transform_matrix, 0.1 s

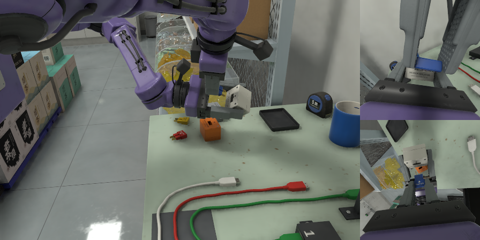R 565 114 193, 4 51 -86, -27 -82 -50, 27. L 628 127 138, 96 -26 -9, -27 -83 -50, 64. Camera 469 -475 439, 2 87 -49, 100 -6 -6
right matrix: 0.963 -0.267 0.042 0.565 -0.251 -0.825 0.507 0.114 -0.100 -0.498 -0.861 0.193; gripper: 0.027
left matrix: -0.054 -0.266 0.963 0.628 -0.501 -0.827 -0.256 0.127 0.864 -0.496 -0.089 0.138; gripper: 0.064

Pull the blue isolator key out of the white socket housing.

right matrix: 0.963 -0.266 0.043 0.564 -0.251 -0.825 0.507 0.103 -0.099 -0.499 -0.861 0.199; gripper: 0.000
left matrix: -0.055 -0.266 0.963 0.628 -0.501 -0.827 -0.256 0.127 0.864 -0.496 -0.088 0.139; gripper: 0.054
